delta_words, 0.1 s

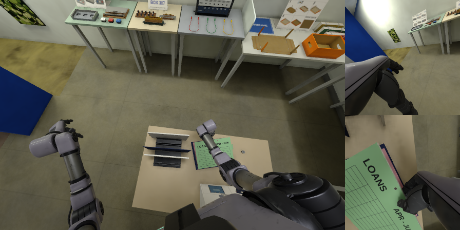R 322 967 147, 54 56 -63, -23 81 53, 1, tips 14 40 123, 21 56 125, 5 56 127, -12 43 55, -28 40 51. L -556 654 168, 0 99 15, 70 11 -70, 96, tips 15 12 123, 26 -105 124, 5 -106 125, -16 -106 122, -40 -102 103. Base. Camera 1820, 0 93 36, 100 0 0

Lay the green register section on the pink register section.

R down 10 away 3 tipaway 2 ccw 1 tipleft 3 close 1t507533483i498474486m500486493r500499500l500500500 L right 0t500500500i500500500m500500500 B500500500
